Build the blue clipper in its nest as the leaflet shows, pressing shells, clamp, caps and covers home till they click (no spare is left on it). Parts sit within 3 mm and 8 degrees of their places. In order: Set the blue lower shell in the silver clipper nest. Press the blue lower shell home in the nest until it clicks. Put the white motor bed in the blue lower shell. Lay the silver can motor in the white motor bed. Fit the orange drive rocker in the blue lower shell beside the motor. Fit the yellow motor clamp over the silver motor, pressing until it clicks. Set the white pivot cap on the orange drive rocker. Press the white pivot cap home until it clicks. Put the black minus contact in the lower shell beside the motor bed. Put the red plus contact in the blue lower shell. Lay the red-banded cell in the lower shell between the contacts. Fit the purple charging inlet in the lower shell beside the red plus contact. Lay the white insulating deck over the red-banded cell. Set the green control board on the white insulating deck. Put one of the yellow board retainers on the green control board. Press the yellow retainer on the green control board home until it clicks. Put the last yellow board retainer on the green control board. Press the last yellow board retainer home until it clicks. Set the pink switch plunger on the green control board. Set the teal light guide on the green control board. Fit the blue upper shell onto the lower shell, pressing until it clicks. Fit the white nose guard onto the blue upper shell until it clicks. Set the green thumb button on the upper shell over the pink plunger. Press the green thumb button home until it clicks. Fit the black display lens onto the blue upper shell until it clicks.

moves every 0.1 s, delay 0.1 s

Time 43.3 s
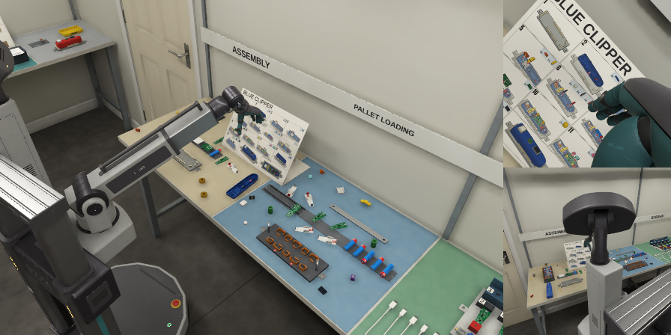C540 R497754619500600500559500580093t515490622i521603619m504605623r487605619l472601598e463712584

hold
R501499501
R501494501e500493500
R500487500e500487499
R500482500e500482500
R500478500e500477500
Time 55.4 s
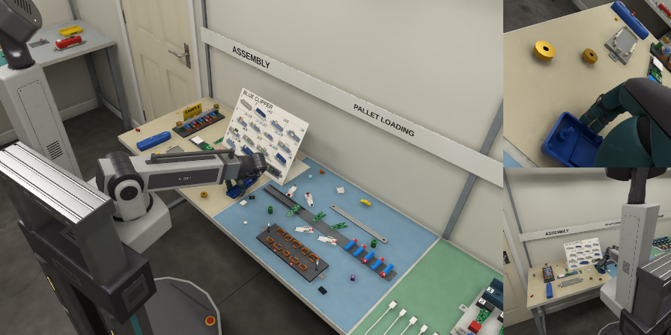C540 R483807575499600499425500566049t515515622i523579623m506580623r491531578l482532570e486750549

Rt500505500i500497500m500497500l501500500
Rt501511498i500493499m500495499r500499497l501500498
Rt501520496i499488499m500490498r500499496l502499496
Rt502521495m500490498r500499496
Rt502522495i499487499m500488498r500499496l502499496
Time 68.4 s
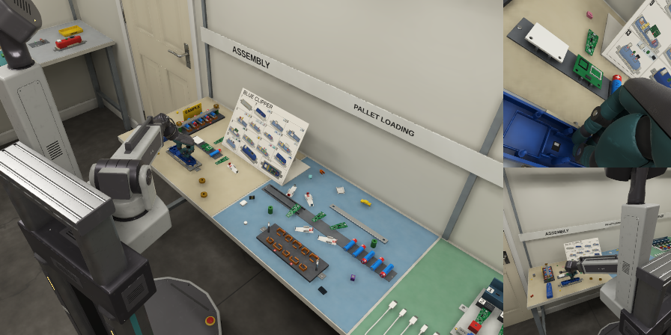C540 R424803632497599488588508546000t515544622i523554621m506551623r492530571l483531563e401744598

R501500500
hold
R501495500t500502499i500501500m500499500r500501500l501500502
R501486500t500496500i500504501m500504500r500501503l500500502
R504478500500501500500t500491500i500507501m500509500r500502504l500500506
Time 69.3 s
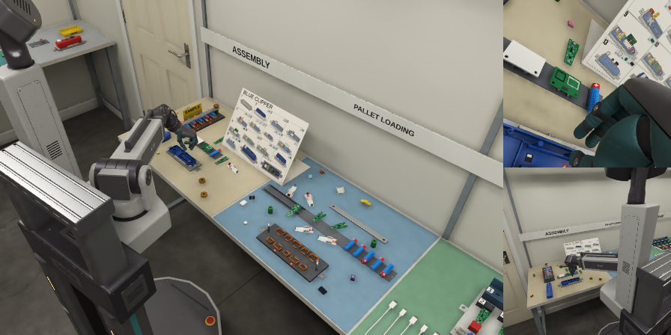C540 R431790632495599489592508538013t515534622i523562622m506562623r492532576l482531568e407734599

R557487494504519499500l500501502
R562492492505519499500l500501502
R564495490505518499500
R563497486505515498500
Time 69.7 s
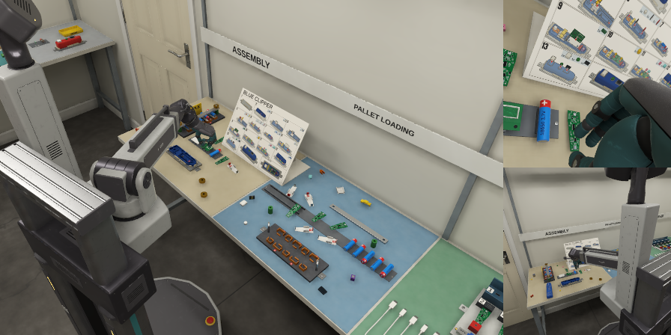C540 R452786630493600496598507516014t515533622i523562622m506562623r492532578l482532570e420731600

R563499481506510498500
R561500474506505497500
R558499468506501497500
R556498465506499497500
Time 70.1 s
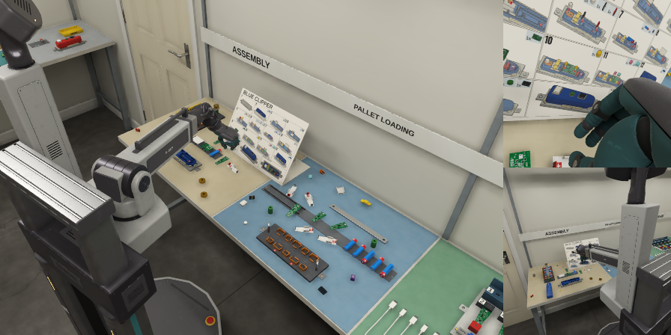C540 R481785621496600507600504504014t515533622i523562622m506562623r492532578l482532570e444731591

R555498464506499498500
R551498465506499498500
R547497468505500497500
R537498475503500498500
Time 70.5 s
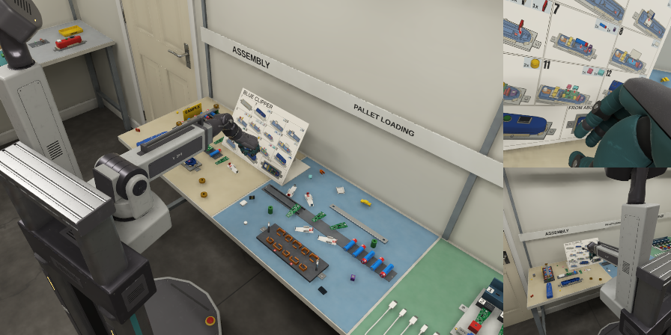C540 R503784607497599515600502506014t515533622i523562622m506562623r492532578l482532570e460731576

R525501483502500499500
R514502491
hold
hold
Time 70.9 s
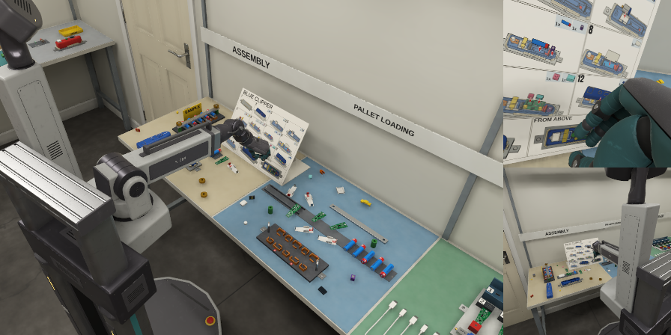C540 R510784602498599517600501506014t515533622i523562622m506562623r492532578l482532570e466732572

R500500500500500499500
Rt499498501i500503501m500499500
Rt499489503i499514502m500492495
R501501501t499474503i498528500m499482485
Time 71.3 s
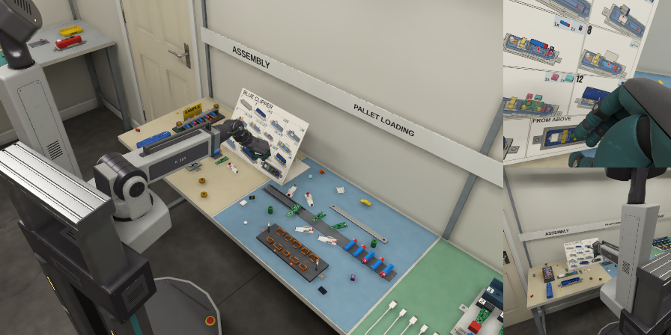C540 R510784602499598517600500506015t515532622i523564623m506561623r492532578l482532570e466732571

Rt500463500i495534496m500480476
Rt500467498i495528495m499484471
Rm500491480
Rt500491498i496506498m501496491
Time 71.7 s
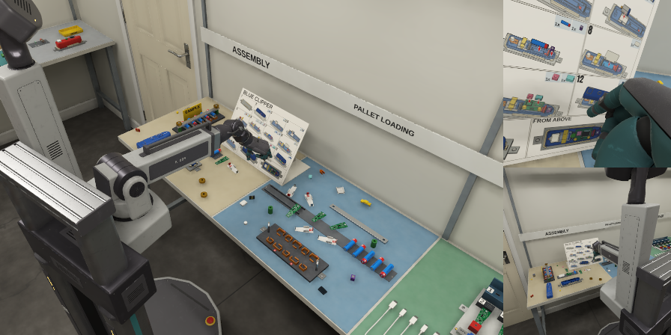C540 R510784603499599517600500506062t514493623i518601620m505538592r492532578l482532570e466732572

Ri497502499m501498495
Ri498500500
R503498496500501500500t500504500i499497501
R507496490500502500500t501508500i500493502
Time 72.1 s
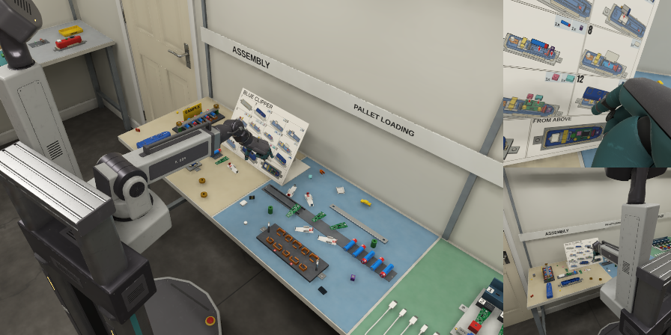C540 R510783602499599517600500505064t515490622i515602619m506536587r492532578l482532570e466732571

R516495480500505500500t501510500i500491503
R525495470500507500500t500510500i500490502
R536496464500509500500t500510496i500491497
R546498463500510500500t500511489i500491492
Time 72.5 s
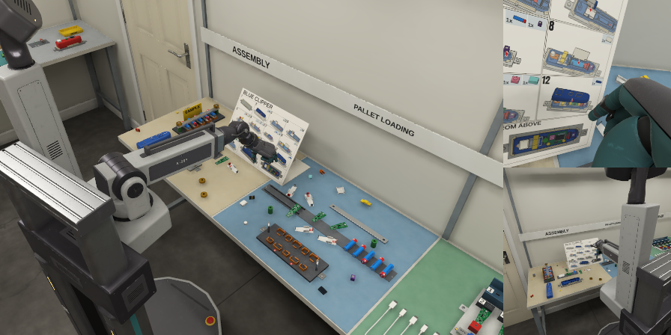C540 R521781591500598518600500496045t515503622i515590621m506536587r492532578l482532570e473730564

R554502469500510500500t500510488i500491487
R559506477499508500500t500508489i501490487
R563509484499505500500t501509492i502490491
R564511489t501506496i501496496
